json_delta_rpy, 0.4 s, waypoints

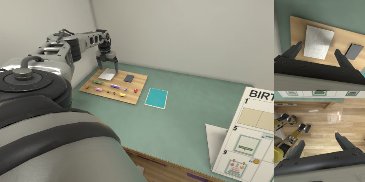R 319 -270 1037, 0 0 -100, 71 -71 0, 100. L 381 675 904, 0 0 -100, 52 -85 0, 106. Base. Head 49 44. Camera 94 62 1323, 47 55 -69, 75 -66 0

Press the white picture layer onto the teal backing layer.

{"right": {"position": {"x": 0.2, "y": 0.6, "z": 0.3}, "rotation": {"roll": 0.4, "pitch": -0.1, "yaw": 0.3}}, "left": {"position": {"x": -2.4, "y": 10.8, "z": -13.7}, "rotation": {"roll": 0.3, "pitch": -0.1, "yaw": -0.7}}, "base": {"forward": -0.1, "left": 0.0, "turn_left": 0.0}, "head": {"pan": -0.1, "tilt": 0.0}}
